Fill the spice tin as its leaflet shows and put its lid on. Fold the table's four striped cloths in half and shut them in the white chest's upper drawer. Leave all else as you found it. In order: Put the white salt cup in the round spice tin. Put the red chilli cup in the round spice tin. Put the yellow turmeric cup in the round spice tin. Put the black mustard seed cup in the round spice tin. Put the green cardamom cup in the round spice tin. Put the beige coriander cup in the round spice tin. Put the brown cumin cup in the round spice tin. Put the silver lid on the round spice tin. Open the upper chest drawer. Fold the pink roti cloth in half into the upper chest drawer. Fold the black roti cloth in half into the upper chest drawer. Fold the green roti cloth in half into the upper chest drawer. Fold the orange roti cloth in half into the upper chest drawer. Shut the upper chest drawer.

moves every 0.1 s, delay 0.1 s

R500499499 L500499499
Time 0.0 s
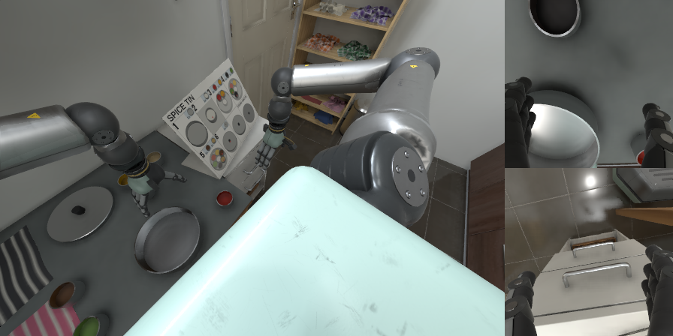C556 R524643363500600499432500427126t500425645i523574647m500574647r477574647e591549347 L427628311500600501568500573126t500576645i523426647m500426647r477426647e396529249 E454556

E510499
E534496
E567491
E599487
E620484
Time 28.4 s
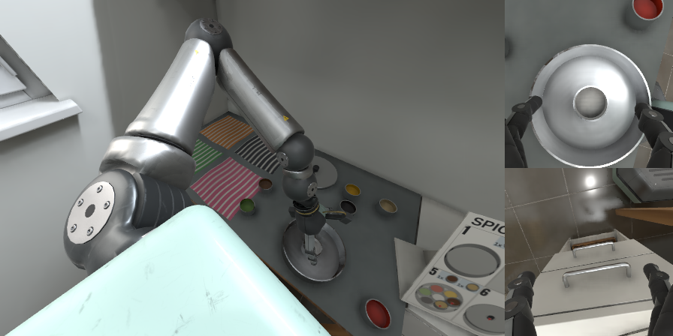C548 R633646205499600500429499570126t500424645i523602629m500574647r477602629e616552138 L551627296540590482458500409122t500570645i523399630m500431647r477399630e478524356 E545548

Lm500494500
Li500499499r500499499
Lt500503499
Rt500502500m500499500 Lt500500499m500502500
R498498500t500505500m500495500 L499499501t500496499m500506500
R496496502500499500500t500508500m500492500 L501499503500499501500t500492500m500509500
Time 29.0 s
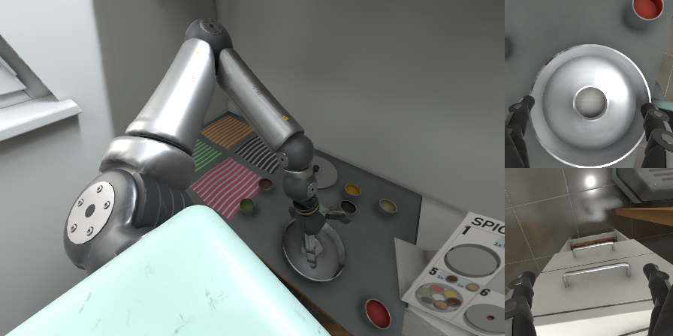C548 R633646205499600500429499570126t500427645i523602629m500572647r477602629e615552138 L551627296540590482458500409126t500572645i523398629m500429647r477397629e478524356 E545548

R491489506500497500500t500510500m500490500 L506498508500496502500t500490500m500510500
R486482511500495499500t500510500m500490500 L512497512501492503500t500490500m500510500
R482477515500493499500t500509500m500489500 L517497517502489504500t500492499m500510499
R479474517500491500500t500507499m500489499 L520496520502487505500t500494499m500511499
R478473520500491500500t500506499m500489499 L521496521502486506500t500494500m500511500
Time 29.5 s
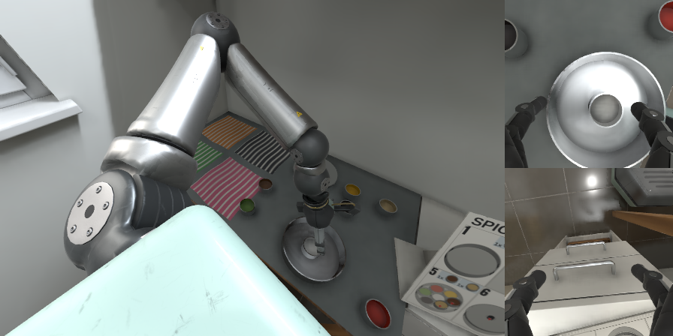C548 R626636211500600500422500562098t500440646i523602629m500555647r477602629e618549141 L559626304536593490473500404097t500559645i523398629m500445646r477397629e484521353 E545548

R477475520500491500500t500506500m500496500 L521497522502486506500t500494500m500505500e522491489
R476482521500491500500t500507500m500496500 L523499524501487505500t500493500m500504500e521494490
R475488523500491500500t500508500m500497500 L525500526500488505500t500498500m500502500
R474495525500491500500t500504501i500499501m500485500r500499501 L526501527500489505500t500495501i500502502m500516500r500503502
R474499526500491500500t500498500i500500499m500499500r500500499e513479536 L526503527500489505500t500501500i500499500m500501500r500500499
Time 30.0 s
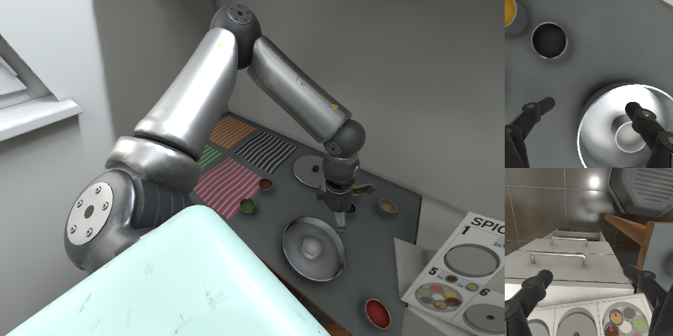C548 R612628225501600500411501546077t500448646i523602630m500543647r477602630e624539154 L574626319526597499499499400078t500553646i523398630m500458647r477399630e495519348 E545548

R474500526500491501500t500500499e512480538 L526503527500489504500t500498499r500499499
R475500525501491501500t500502499m500503500e509483538 L526503526500489504500t500498499m500497500
R473500526501491500500t500504499i500504496m500503500r500504496 L527503527500489504500t500496499m500496500r500499500
R474500526501491500500t500503500i500504496m500501500r500504496 L527504527500489504500t500497500m500498500
R474501527500491500500i500504496r500504496 L527503528500489504500
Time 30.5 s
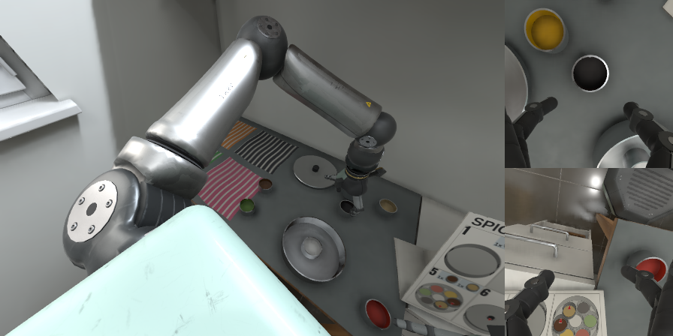C548 R599629237500600500405500532080t500450645i523599632m500547647r477599632e629529176 L587628332518598502518498402080t500551645i523398630m500453647r477397629e508523343 E545548

R474501526500491500500i500504496r500504496 L527503528500489504500
R475500525501491501500i500504496r500504496 L526503527500489504500
R476500524501491501500i500504496r500504496e496492541 L525503526500489504500
R477500522500492500500e496492540 L523503523500490504500
R481500518500494500500 L519502519500492503500
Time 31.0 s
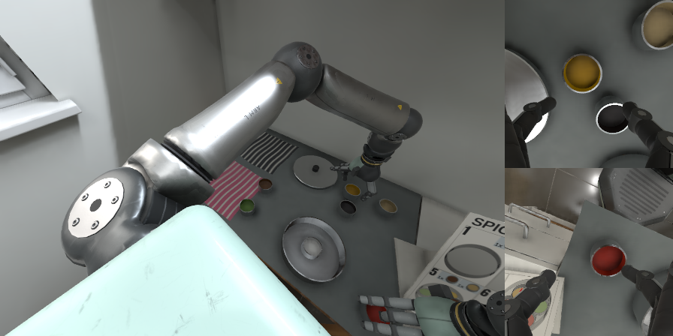C548 R585630251500600500401500515079t500450645i523599633m500547647r477599633e628524200 L602631347508600503539500408079t500550645i523399630m500453647r477397629e524531333 E545548

R488499511500496500500 L511500512
R494499504i500504496r500504496 L504499505501498500500
L500498501
hold
R499499500i500504496r500504496
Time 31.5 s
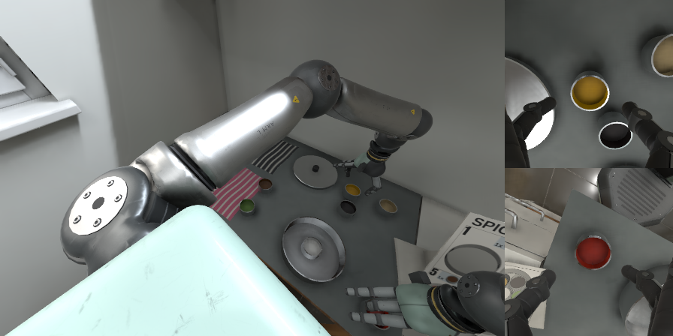C548 R583629253500600500401500513079t500450645i523598633m500547647r477598633e628524205 L604631350508600504542500409079t500550645i523399630m500453647r477397629e528534329 E545548

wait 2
R499499500i500504496r500504496
L498499500
R498498500
hold
Ri500504496r500504496
Rr500506494
hold
R499500500
R498501499i500504496r500504496
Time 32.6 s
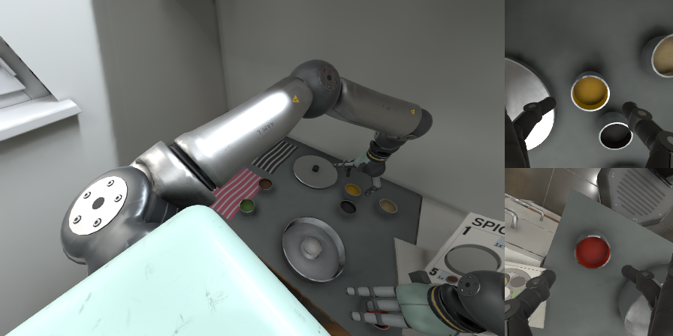C548 R583629253500600500401500513079t500450645i523598633m500547647r477599632e628524205 L604631350508600504542500409079t500550645i523399630m500453647r477397629e528534329 E545548

R497505499
R496510498
R496513498
R495513498
R496511498i500504496r500504496
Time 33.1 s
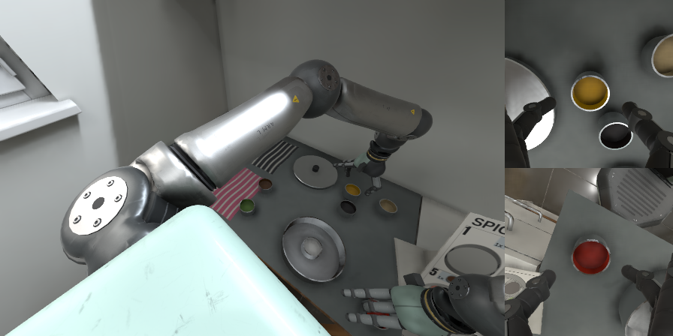C548 R582634252500600500401500513079t500450645i523597634m500547647r477598633e628528208 L604631350508600504542500409079t500550645i523399630m500453647r477397629e528534329 E545548

R497506499
hold
hold
R499499500i500504497r500504496
hold
hold
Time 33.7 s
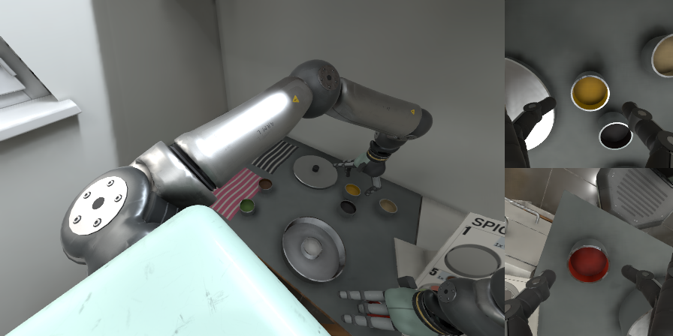C548 R581637252500600500401500513079t500450645i523598633m500547647r477598633e629529209 L604631350508600504542500409079t500550645i523399630m500453647r477397629e528534329 E545548

R499501500t500503500i500504496m500497500
R499503500t500502500m500496500
R498506499t500508500i500501499m500488500r500503498
R498509499t500502500i500503497m500498500r500505496
R498510499t500503500m500495500r500504496
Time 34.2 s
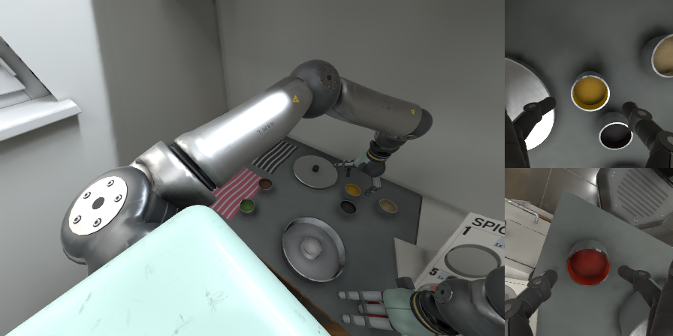C548 R581640252500600500401500513068t500455645i523598633m500540647r477601631e629531210 L604631350508600504542500409079t500550645i523399630m500453647r477397629e528534329 E545548

R499510499t500499500m500504500
R499507499r500502498
R499504499r500502498
Re499499502
hold
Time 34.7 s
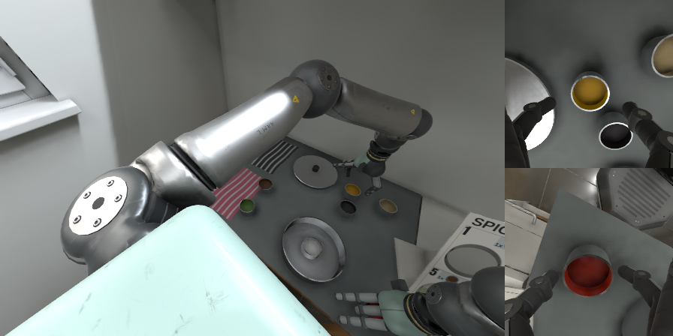C548 R581643251500600500401500513071t500454645i523598633m500543647r477599633e629534211 L604631350508600504542501409079t500550645i523399630m500453647r477397629e528534329 E545548

hold
Rr500503498
Rt500510500i500503497m500492500r500503497
Rt500512501m500494501r500503497
Rm500494501r500503497
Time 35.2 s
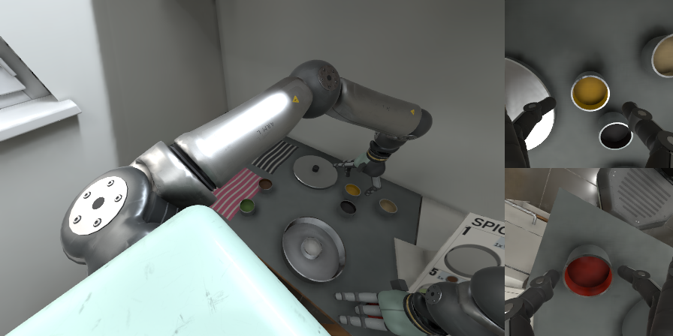C548 R581643252500600500401500513061t500460645i523598634m500539647r477600631e629534211 L604631350508600504542500409079t500550645i523399630m500453647r477397629e528534329 E545548

Rt500510501i500503497m500494501r500503497
Rt500511500
R498499500t500512499m500493500
Ri500503497m500492500
Rm500490499
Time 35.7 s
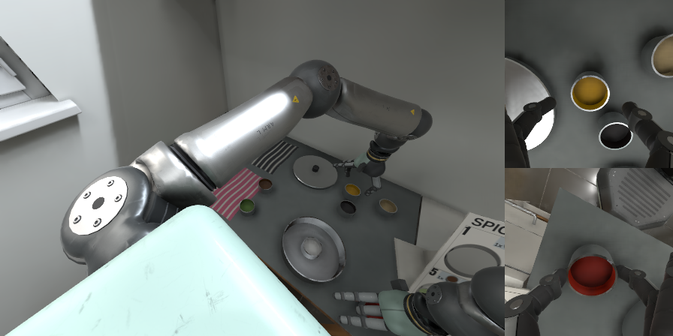C548 R581643252500600500401500513055t500467646i523596635m500540648r477603628e629533211 L604631350508600504542500409079t500550645i523399630m500453647r477397629e528534329 E545548

Rt500509499
Ri500504497
hold
hold
R499499500
R499497500
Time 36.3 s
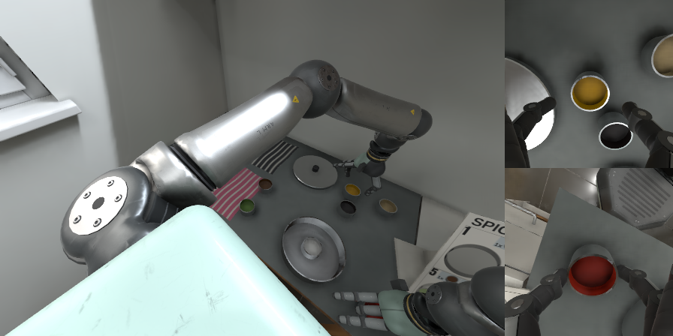C548 R581643252500600500401500513055t500467647i523599632m500540648r477603628e629533211 L604631350508600504542500409079t500550645i523399630m500453647r477397629e528534329 E545548

R498493500
R498488500
R498482501
R498478501
R497478501
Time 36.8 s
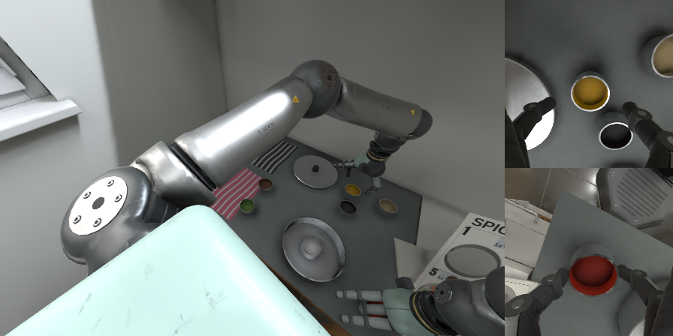C548 R581635252500600500401500513055t500468647i523599632m500540648r477603628e628529209 L604631350508600504542500409079t500550645i523399630m500453647r477397629e528534329 E545548

R497478503
R495482507
R491486513e494487511
R487492521
R485496528
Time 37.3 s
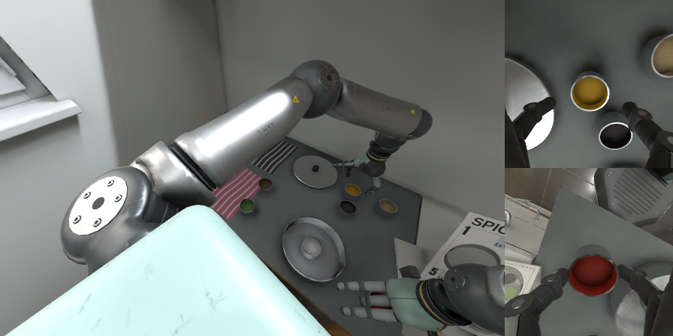C548 R577627259500600500401500513055t500468647i523599632m500540648r477603628e625522214 L604631350508600504542501409079t500550645i523399630m500453647r477397629e528534329 E545548

R484498530
R483499531
R483499531501500500500
R483499530e485500529
R483499530e483499529
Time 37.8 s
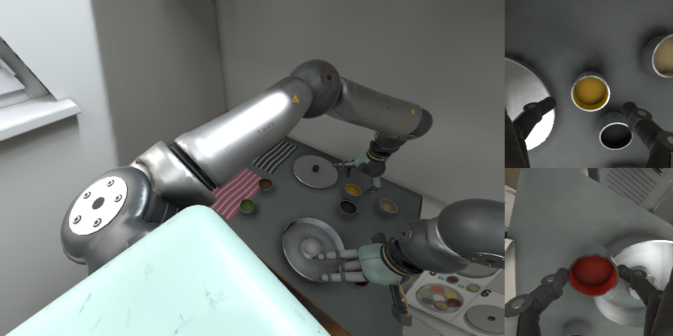C548 R569627274500600500401500513055t500468647i523599632m500540648r477603628e618522231 L604631350508600504542500409079t500550645i523399630m500453647r477397629e528534329 E545548

R483499531
R483499530
R484499530
R484499530
R483499531
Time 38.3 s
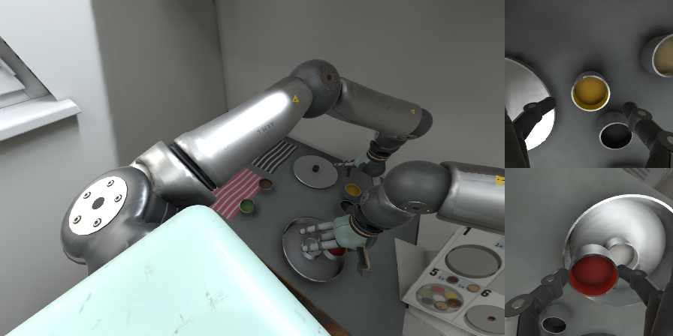C548 R559627293500600500401500513055t500468647i523599632m500540648r477603628e608523245 L604631350508600504542500409079t500550645i523399630m500453647r477397629e528534329 E545548

R483499531e479502523
R484499529e479501521
R486498525
R489498520
R493499511
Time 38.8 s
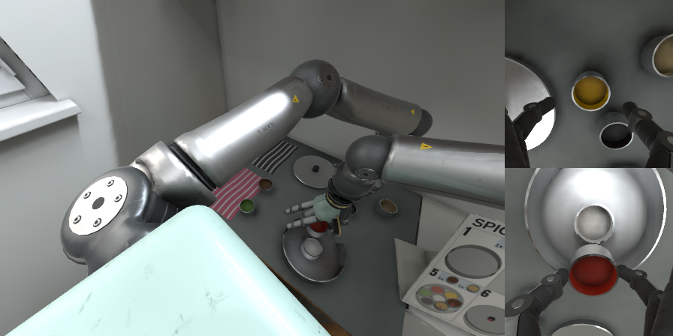C548 R553627306500600500401500512055t500468647i523599632m500540648r477603628e597524256 L604631350508600504542500409079t500550645i523399630m500453647r477397629e528534329 E545548

R497499504
hold
hold
hold
hold
hold
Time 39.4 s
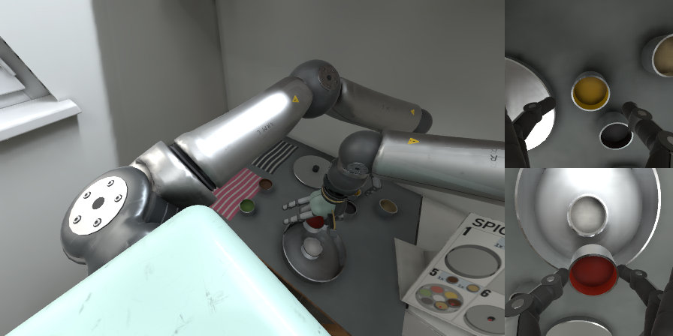C548 R552627307500600500401500513055t500468647i523599632m500540648r477603628e596524257 L604631350508600504542500409079t500550645i523399630m500453647r477397629e528534329 E545548

R500500498
hold
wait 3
R499501499
R499503498
R499505498
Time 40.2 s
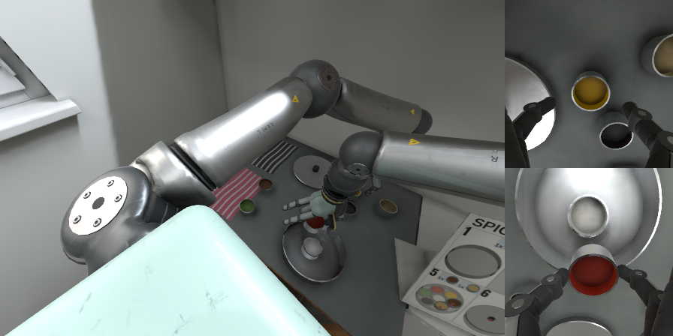C548 R552628307500600500401500513055t500468647i523599632m500540648r477603628e597525257 L604631350508600504542500409079t500550645i523399630m500453647r477397629e528534329 E545548

R499507498
R499507498
R499507499
R500506499
R500504499
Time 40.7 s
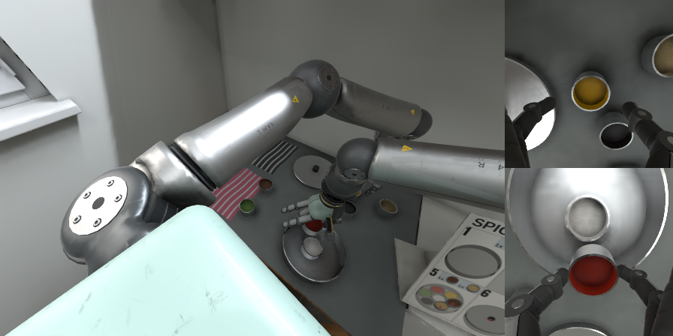C548 R552632307500600500401500512055t500468647i523599632m500540648r477603628e597527258 L604631350508600504542500409079t500550645i523399630m500453647r477397629e528534329 E545548

R500502499
hold
hold
hold
Ri500503497
hold
Ri500503497
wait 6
R500500499
R500501499
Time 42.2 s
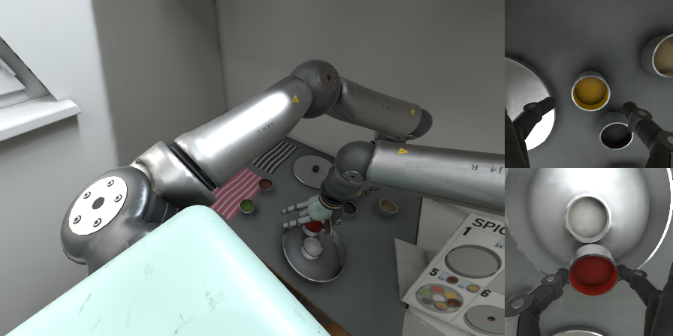C548 R552633307500600500401500513055t500468647i523599632m500540648r477603628e597528258 L604631350508600504542500409079t500550645i523399630m500453647r477397629e528534329 E545548

R499503499
R499505499
R499506499
R500506500
R500506500
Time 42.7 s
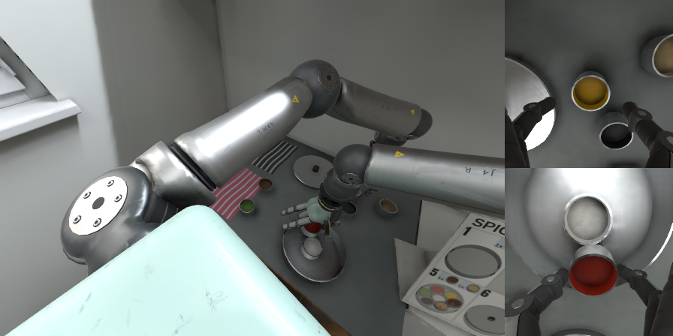C548 R552636307500600500401500513055t500468647i523599632m500540648r477603628e597530259 L604631350508600504542500409079t500550645i523399630m500453647r477397629e528534329 E545548

R499506499
R499506498
R499506498
R500506499
R500505499
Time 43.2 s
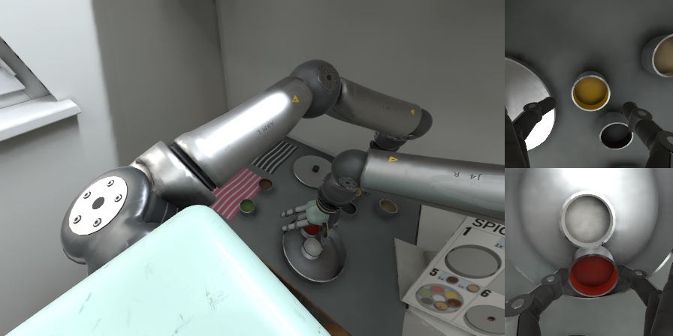C548 R552640307500600500401500513055t500468647i523599632m500540648r477603628e597533260 L604631350508600504542500409079t500550645i523399630m500453647r477397629e528534329 E545548

R499503499
R499502499
hold
hold
hold
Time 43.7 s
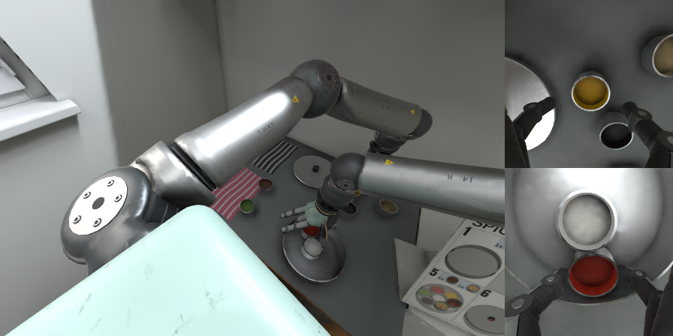C548 R552641307500600500401500513055t500468647i523600631m500540648r477603628e597534260 L604631350508600504542500409079t500550645i523399630m500453647r477397629e528534329 E545548

Rt500489499i500503497m500506500
Rm500509500
Rt500489499m500510500
Rm500504500
Rt500500501m500498500
Rt500503501m500495500
hold
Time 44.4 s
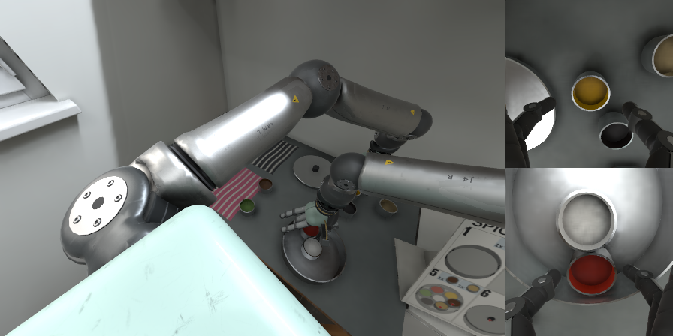C548 R552641307500600500401500513071t500458646i523600631m500546648r477603628e597534260 L604631350508600504542500409079t500550645i523399630m500453647r477397629e528534329 E545548

Rt500503500
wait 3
R500498499 Lt500497500i500499499m500503500
R500497499 L499500499t500498500m500504500
R499492499 L499501499t500493500i500501501m500511500r500502502
R499487499t500503499i500503498m500500499e500490497 L499503499t500498500i500498498m500501500r500500499
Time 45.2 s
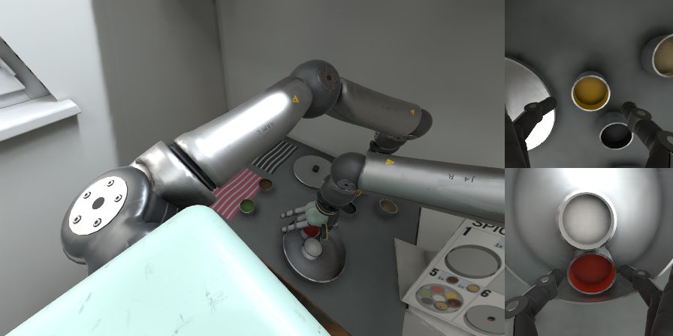C548 R552640307500600500401500513066t500461646i523600631m500544648r477603628e597533259 L604631350508600504542500409073t500547645i523399631m500457647r477398630e528534329 E545548

R500482499t500504499e498487497 L499504499t500497500i500498498m500504500r500500499
R500478499t500504499 L499505499t500501500m500496500
R501478497i500502498m500500499 L500505498i500497497r500496496
R503480493 L500505498i500497497r500496496
R510486484500502500500 L500504499r500496496
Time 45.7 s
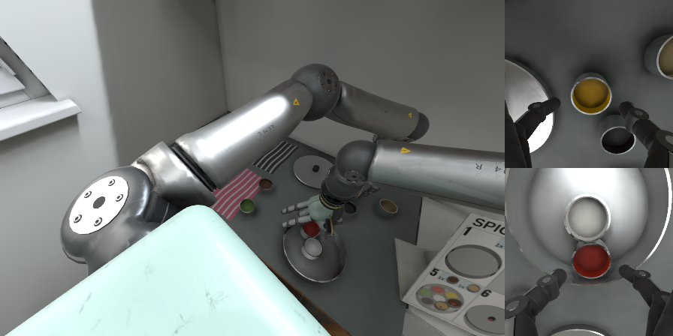C548 R552630306500600500401500512062t500464645i523603629m500544647r477603628e598525256 L605634350508600504542500409072t500546645i523399631m500457647r477401632e529536329 E545548

R516490475500503500500 L500504499
R522494468500503500500t500501500 L500504499
R525496463500503500500e527495469 L499504499
R526497461499504500500e527495466 L499503499r500496496
R526497461499504500500e527498464 L499503499
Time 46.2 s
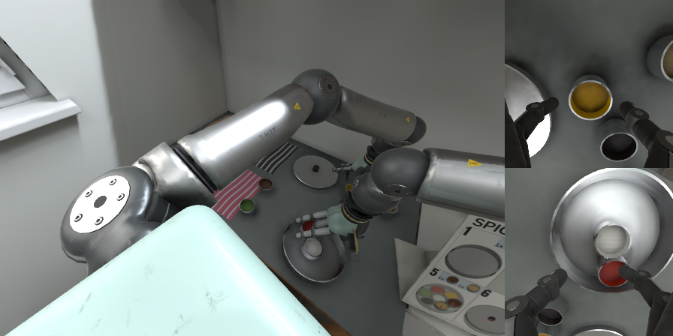C548 R563626291500600500402500518061t500465645i523603629m500544647r477603628e611522241 L605636350508600504542500409073t500546645i523400631m500456647r477402633e529538329 E545548

R525498462500504500500e524498463 L499503499
R525498462500504500500 L499504499
R524497463500504500500 L499503499r500496496
R524497463499504500500 L499503499e502510500
R524497463499504500500 L498503500
